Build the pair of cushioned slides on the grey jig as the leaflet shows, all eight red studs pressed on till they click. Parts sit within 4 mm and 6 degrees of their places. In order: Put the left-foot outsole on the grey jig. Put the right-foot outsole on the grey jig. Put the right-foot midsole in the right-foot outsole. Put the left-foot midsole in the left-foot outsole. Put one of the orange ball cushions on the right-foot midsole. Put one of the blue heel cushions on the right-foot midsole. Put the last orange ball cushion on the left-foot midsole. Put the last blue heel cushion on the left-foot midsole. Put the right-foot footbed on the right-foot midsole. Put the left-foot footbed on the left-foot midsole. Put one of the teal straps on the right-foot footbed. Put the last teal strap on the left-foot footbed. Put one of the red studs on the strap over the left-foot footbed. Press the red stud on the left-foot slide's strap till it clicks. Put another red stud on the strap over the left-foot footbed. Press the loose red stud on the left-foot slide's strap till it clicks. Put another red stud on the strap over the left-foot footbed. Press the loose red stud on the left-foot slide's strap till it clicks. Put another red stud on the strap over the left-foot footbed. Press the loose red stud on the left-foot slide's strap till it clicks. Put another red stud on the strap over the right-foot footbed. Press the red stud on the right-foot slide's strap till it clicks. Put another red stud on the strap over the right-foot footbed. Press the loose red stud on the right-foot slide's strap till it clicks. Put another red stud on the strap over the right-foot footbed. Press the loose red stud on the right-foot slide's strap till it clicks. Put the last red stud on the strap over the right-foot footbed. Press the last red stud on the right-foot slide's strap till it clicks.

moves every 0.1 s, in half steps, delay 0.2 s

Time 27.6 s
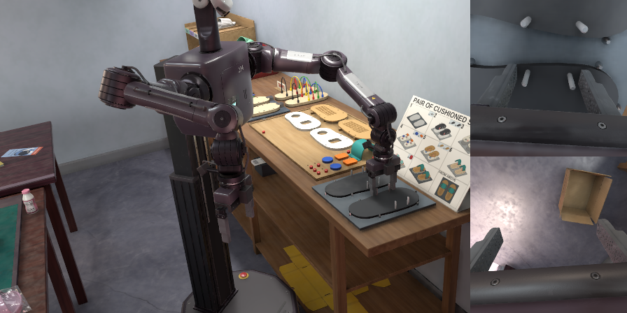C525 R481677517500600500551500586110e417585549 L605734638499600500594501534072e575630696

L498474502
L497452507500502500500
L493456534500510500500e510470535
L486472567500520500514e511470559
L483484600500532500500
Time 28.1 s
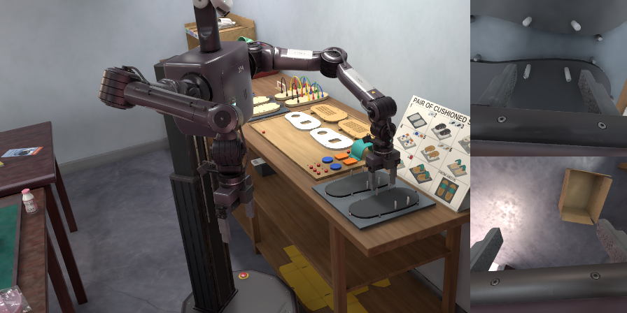C525 R481678517500600500551500586110e417586549 L604727640499600500595501530072e576626701

L480488621500538500500
L477492630500540500500
L477494630500542500500
L477494628500542500500
L475496630500542502500
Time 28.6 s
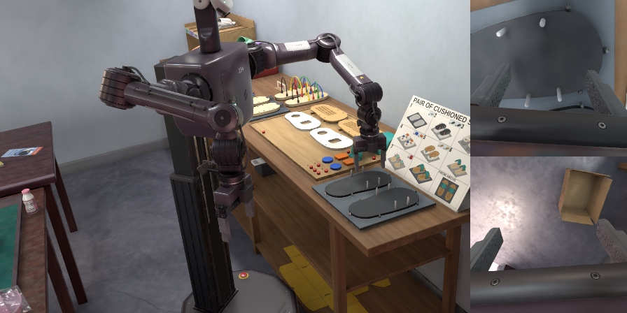C525 R481677517500600500551500586110e417586549 L599724672500600500600500496086e573620732

L477498630500542502500e446490598
L477498628500542500500
L477500628502542500500
L477500630502542500500
L477500630500542500500
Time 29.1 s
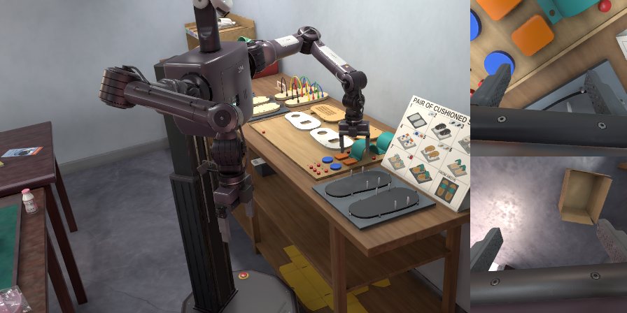C525 R481677517500600500551500586110e417586549 L593724707500600500590500457086e556618760

L476500630500542500500
L477502628500542500500
L477502628500542500500
L477502628502542500500
L477506628502542500500e433506523
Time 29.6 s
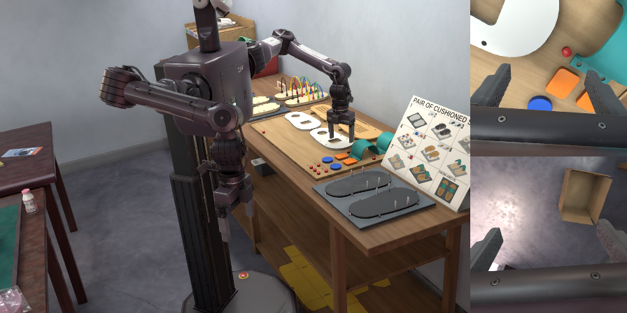C525 R481677517500600500551500586110e418585549 L587724743500600500566500425086e531621778

L478508624500540500500
L479510611500538500500
L485516581502528500500
L492520547502516498500
L494514520
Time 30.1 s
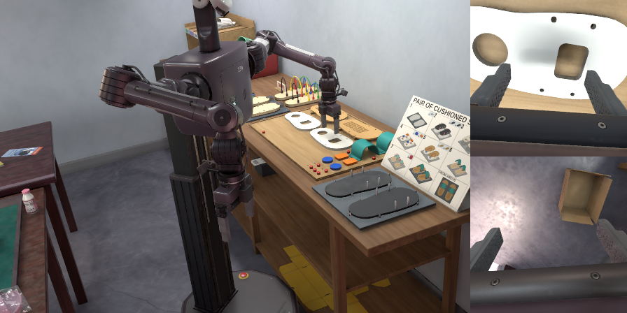C525 R481677517500600500551500586110e418585549 L582727773500600500537500407086e518621782

L497504505500502500500
hold
hold
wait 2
L498498498
L497498497
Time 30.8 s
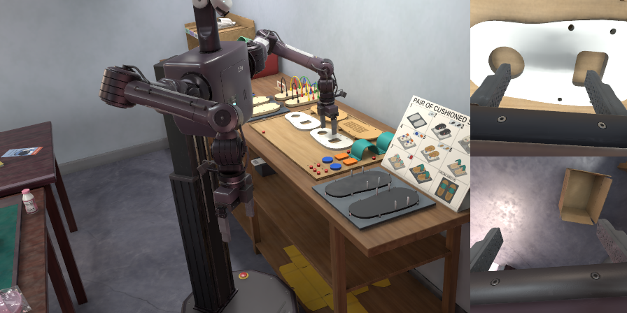C525 R481677517500600500551500586110e418585549 L581729776500600500534500406086e518621782

hold
hold
hold
L496518501
L496538501
L496542501
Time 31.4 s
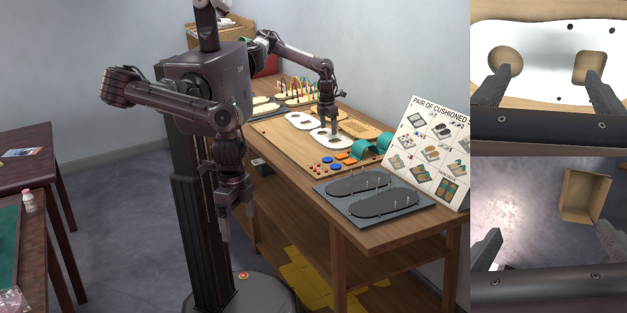C525 R481677517500600500551500586110e418585549 L581729775500600500534500406086e519621781

L498534498
L498518500
L498504500
hold
L498498498500500500475
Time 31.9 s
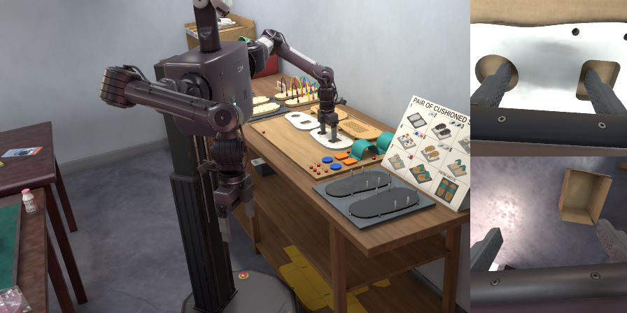C525 R481677517500600500551500586110e418585549 L581738776500600500534500406086e524621780

hold
hold
hold
hold
hold
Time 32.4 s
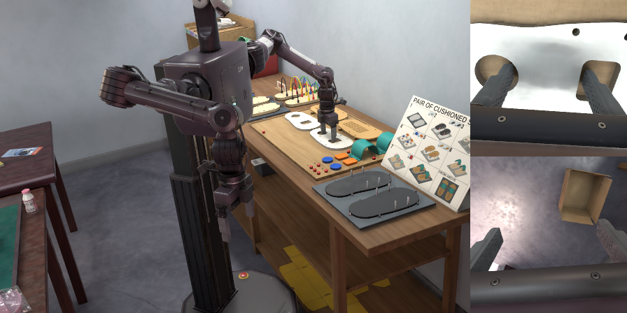C525 R481677517500600500551500586110e418585549 L581738775500600500534500406069e524621780

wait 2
L498470498500500500490
L496440491500498500500
L491432459500488500500
L487438423500478500500e471508506
L487450394500470500500
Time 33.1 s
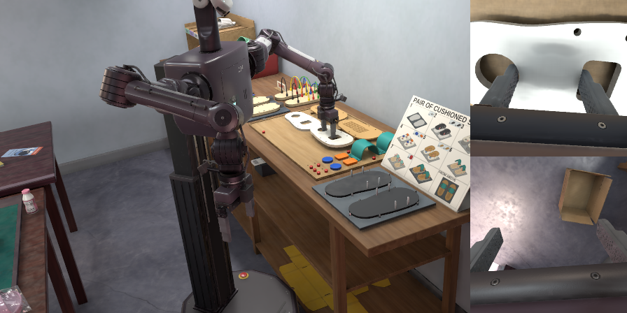C525 R481677517500600500551500586110e418585549 L580730774500600500536500407069e518620782

L491462377498464500500
L495474368498462500500
L499480367500462500500
L504484368500460500500
L508488367498460500500
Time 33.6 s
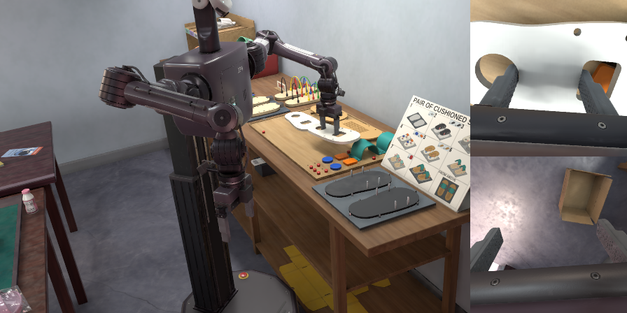C525 R481677517500600500551500586110e418586549 L578719742500600500563500422068e525621780

L512492368498460500500
L516492367498460500500
L518494369498460500500
Re506500499 L520496369498460500500e601488400
L522498368500460500500
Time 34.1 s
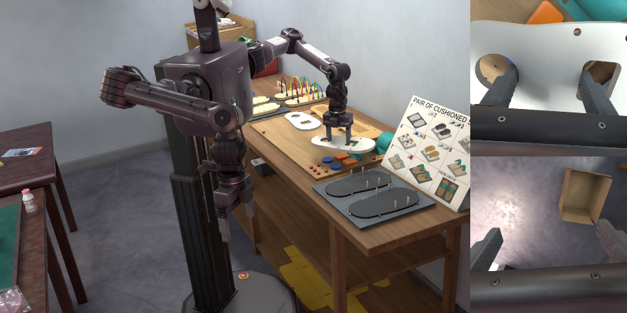C525 R481677517500600500551500586110e418586549 L582717705500600500587500451068e553619763

L525498372500460500500
L524500370498460500500
L524502370498462498500
L525504372500462498500e541508368
L525504372500460500500
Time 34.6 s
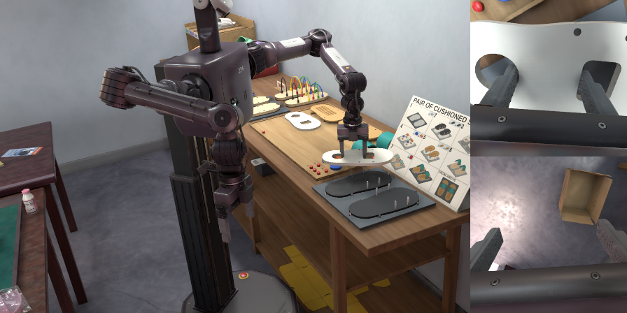C525 R481677517500600500551500586110e417586549 L589717668500600500599500487068e573619731

L524506370498460500500
L523510374498462498500
L522512385500466498500
L517516400500472498500
L509526439500482498500
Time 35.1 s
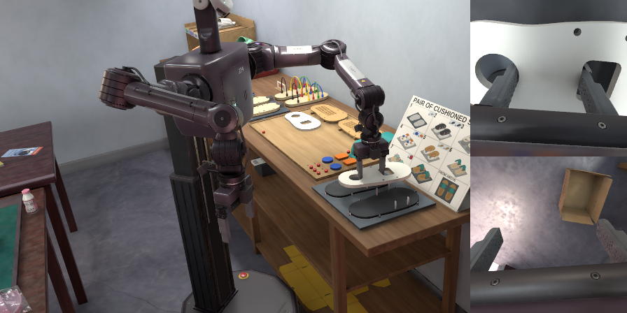C525 R481677517500600500551500586110e417586549 L596719633500600500597500524068e575624695

L503530477498492498500
L502520500
hold
L501498504500500500500
L498498502
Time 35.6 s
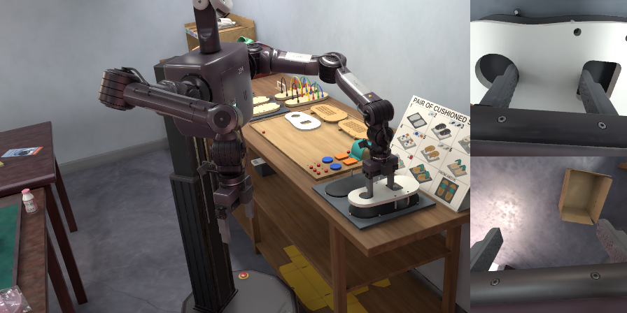C525 R481677517500600500551500586110e417586550 L598725620500600499594500535068e572629685

hold
hold
L499502504
L499504504502500502500
L498512502
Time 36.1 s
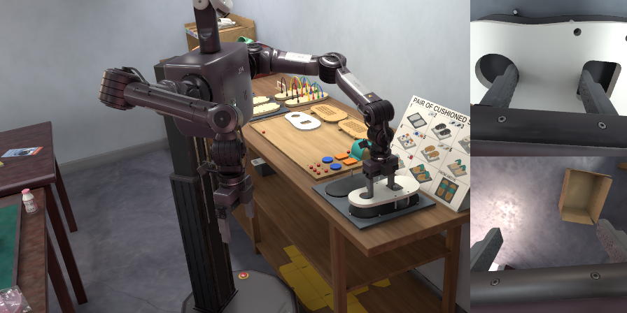C525 R481678517500600500551500586110e417586549 L598725620500600500594500535068e572629685

L498520500
L498534502
L499546504
L499538504
hold
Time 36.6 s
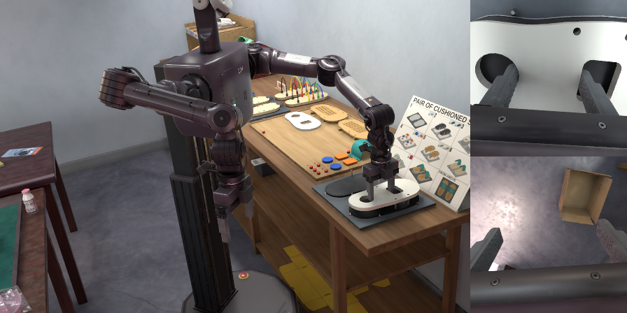C525 R481677517500600500551500586110e417586549 L598731620500600501594500535069e570633681

hold
hold
L499498504499500496514
hold
hold
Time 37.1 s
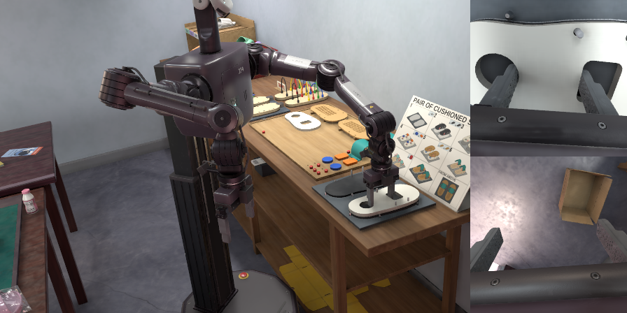C525 R481677517500600500551500586110e417586549 L598734620499600501594501535069e570634681

hold
hold
hold
hold
hold
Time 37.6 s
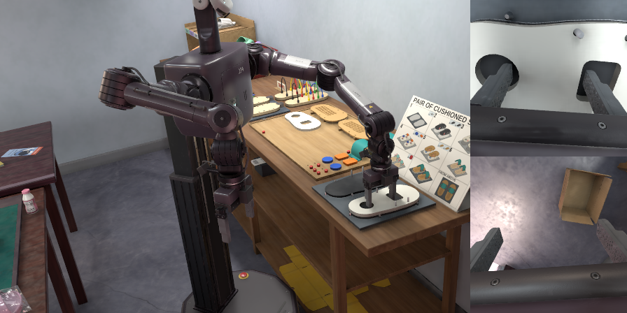C525 R481677517500600500551500586110e417586549 L598735621500600501594500535083e570634681

hold
hold
L499498504
hold
L499498504
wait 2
L496480511e505484505
L493464524500504500500
L482468559500510500500
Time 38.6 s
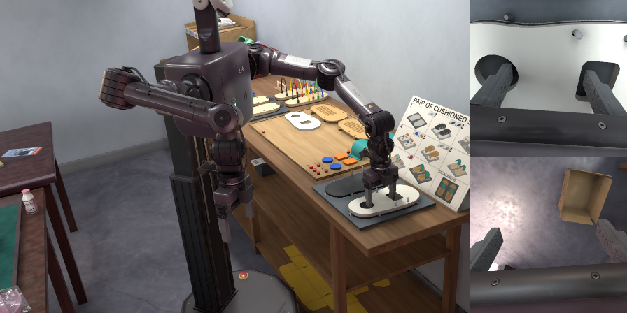C525 R481677517500600500551500586110e417586549 L598733621500600501594500535083e571632683

L472480594500516500504
L467486618498520500500
L461490628498524502500
L457492630500524502500e497480617
L459494628500524500500e485476618
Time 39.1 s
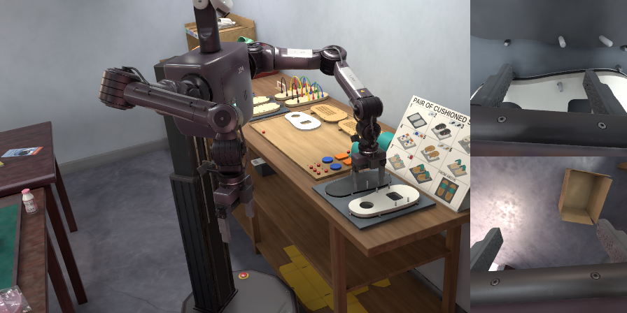C525 R481677517500600500551500586110e417586549 L591727647500600500598500519087e576627712

L461494627500524500500
L459496630500524502500
L459496632500524502500
L459496632500524500500
L461498629500522500500
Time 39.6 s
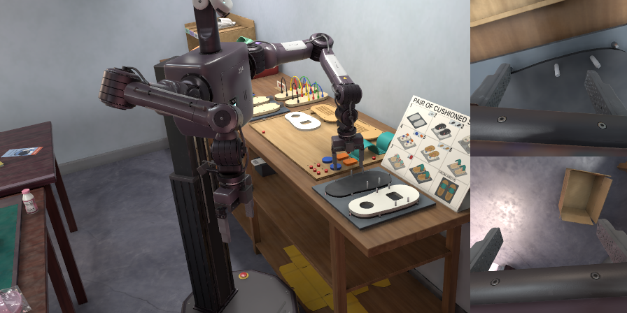C525 R481677517500600500551500586110e417586549 L579726685500600500600500494087e566622746

L461498629502522500500
L461498629502524500500
L461498629500524500500
L459500630500524502500
L459500632500524502500e370492553
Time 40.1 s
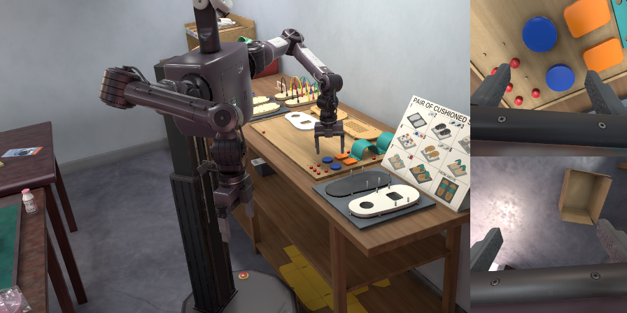C525 R481677517500600500551500586110e418586549 L568725721500600500596500472087e537621774

L461498629500524500500e373490536
L461500629500524500500e382486522
L459500630502524500500e398478510
L461500628502524500500e416474502
L461500628500524500500e430472497
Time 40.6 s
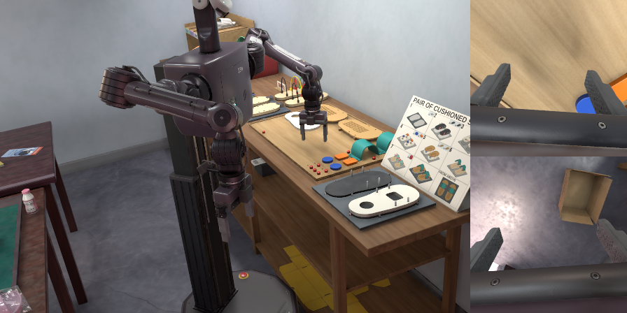C525 R481677517500600500551500586110e418586549 L558725753500600500588500453087e504617784

L461500629500524500500e450470495
L461502629500524500500e462474494
L461502628500524500500e476480495
L461502628500524500500e493484497
L459502630502524500500e504486499
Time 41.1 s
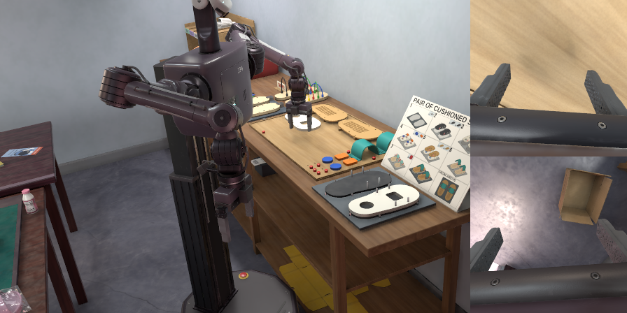C525 R481677517500600500551500586110e418586549 L548726789500600500576500435087e491610782

L461504628502526500500e515494501
L461504628500524500500
L460506626500524500500
L461508621502522500500
L468510597502518500500
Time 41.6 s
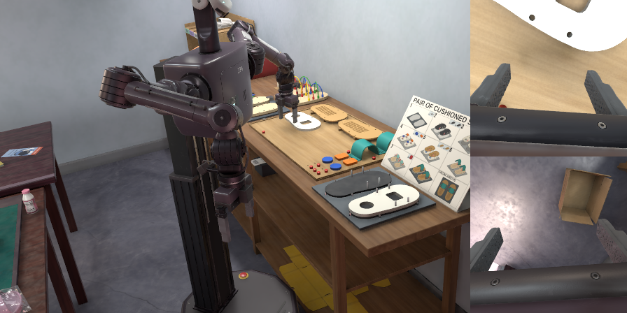C525 R481677517500600500551500586110e418586549 L536727827499600499557500418087e497609783

L478510568502512500500
L487506536502506500500
L494500511
L498498500500500500500
hold
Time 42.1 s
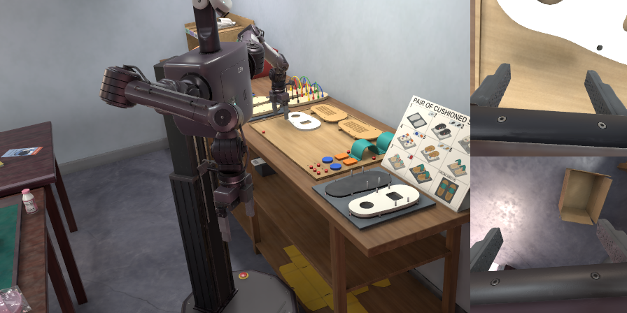C525 R481677518500600500551500586110e418586549 L532729840500600500550500413087e504614783

hold
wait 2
L498498498
L495498497
hold
L498500498
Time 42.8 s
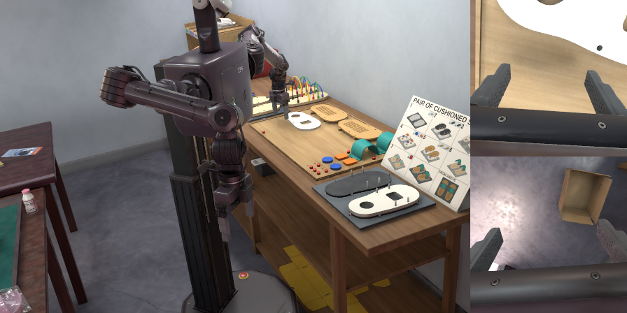C525 R481677517500600500551500586110e418586549 L532729840500600500550500413087e504614783

hold
hold
B498502495
B491509481
B483517463
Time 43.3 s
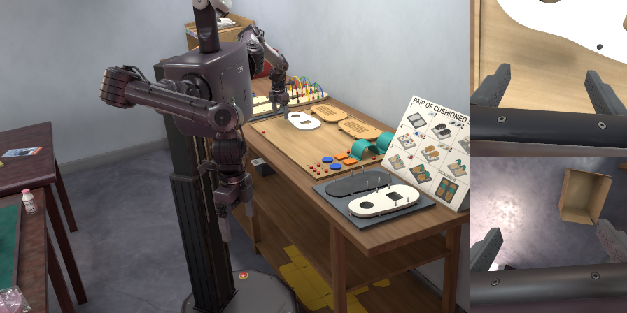C525 R481677517500600500551500586110e417586550 L533729840499600500549500413087e505614784

B478522451
B478522451
B482518462
B491510480
hold
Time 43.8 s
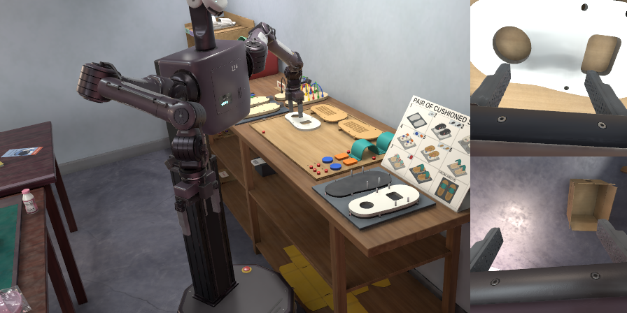C525 R453676532500600500564500577110e396586572 L555730841500600499535500406087e519614789

hold
hold
hold
hold
hold
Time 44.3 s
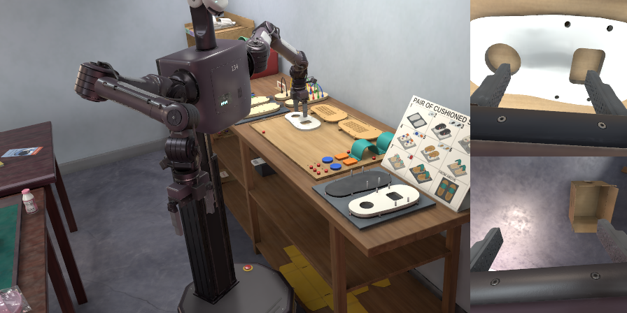C525 R452678530500600501565500576110e395586573 L557729839499600500534500406087e520614789

hold
hold
hold
L497516499
L497534499
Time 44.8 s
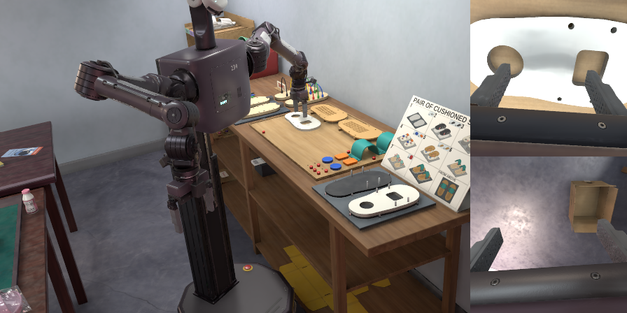C525 R452677531500600500565500576110e395586573 L557729840500600500534500406087e520614789

L498540501
L496534502e502534499
L498518501
hold
L497498499
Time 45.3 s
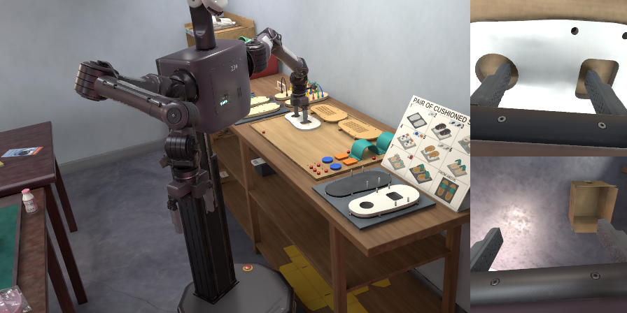C525 R452677531500600500565500576110e395586573 L557738840500600500534500406087e522622789

L497498499501500497475
hold
L498498501500500500500
L498500501
hold
